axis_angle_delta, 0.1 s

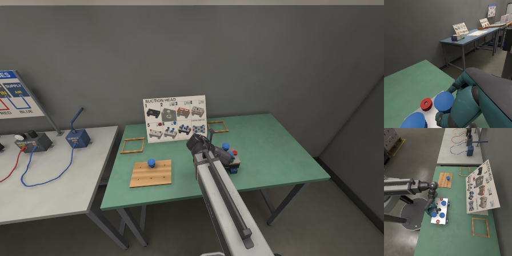R 561 -92 972, 47 -57 -67, -79 -61 -4, 21, tips 15 17 122, 15 70 123, 6 35 84, -9 31 76, -18 32 68. Base. Camera 39 163 1612, 77 -7 -63, -9 -100 0

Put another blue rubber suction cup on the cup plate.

position: 0.0 0.0 0.0; gripper: 2.7; thumb: 0.0 -0.5 0.0; index: 0.0 0.6 0.0; middle: 0.0 0.0 0.0; ring: 0.0 0.0 0.1; little: 0.1 0.0 0.1
base: 0.0 0.0 0.0
